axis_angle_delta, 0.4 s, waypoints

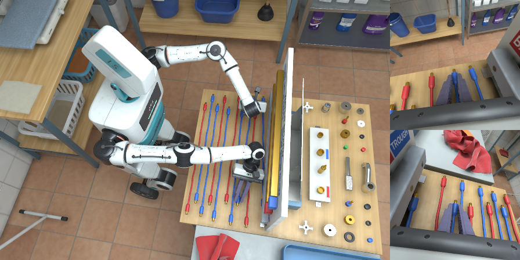R 598 -207 801, -8 -66 -75, -98 -10 19, 16. L 538 312 799, -7 64 -76, 99 11 0, 16. Base. Camera 607 -512 2159, -20 38 -90, 95 31 -8

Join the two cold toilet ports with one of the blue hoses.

right position: -0.2 -0.1 3.2; rotation: 0.20 0.01 0.98 1.0; gripper: 0.0
left position: -1.0 -0.1 3.3; rotation: 0.07 0.06 1.00 0.5; gripper: 0.0
base: 0.0 0.0 0.0
